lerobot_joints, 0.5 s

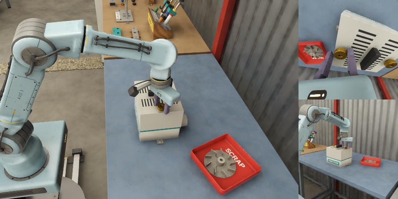R joints 12 23 15 85 -31 87 -53, 571 -17 163, -1 1 -100, -50 86 1, 39. Torso joints 393. Base. Camera 437 -581 715, 13 72 -68, 99 -15 3
{"j1.pos": 12.4, "j2.pos": 23.1, "j3.pos": 15.1, "j4.pos": 84.6, "j5.pos": -31.2, "j6.pos": 87.2, "j7.pos": -52.5, "grip.pos": 54, "t1.pos": 392.9, "forward.pos": 0.0, "left.pos": 0.0, "turn_left.pos": 0.0}

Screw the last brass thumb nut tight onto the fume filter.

{"j1.pos": 22.1, "j2.pos": 23.3, "j3.pos": 26.6, "j4.pos": 86.1, "j5.pos": -35.6, "j6.pos": 86.9, "j7.pos": -103.5, "grip.pos": 0, "t1.pos": 393.8, "forward.pos": 0.0, "left.pos": -0.1, "turn_left.pos": 0.0}
